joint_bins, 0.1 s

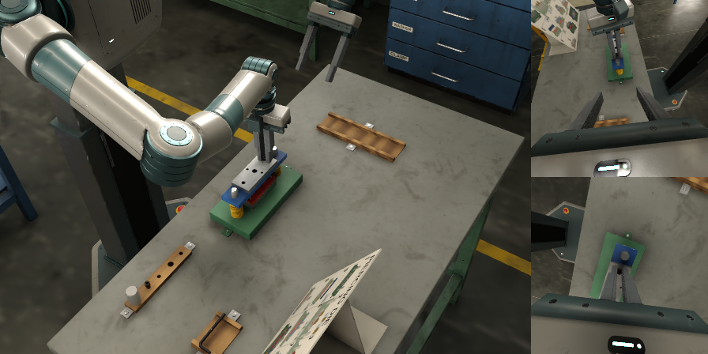R joints 75 10 -101 108 -109 82 3, 454 51 126, 0 0 -100, 99 13 0, 11. L joints 81 75 -100 117 -63 52 -66, 465 282 239, -2 -64 -77, -100 4 0, 79. Torso joints 897. Base. Camera 1090 -808 1214, -40 54 -74, 84 55 -6

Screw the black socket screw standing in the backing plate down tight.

125 128 132 128 126 132 166 1 128 128 128 128 128 128 128 157 128 128 128 128
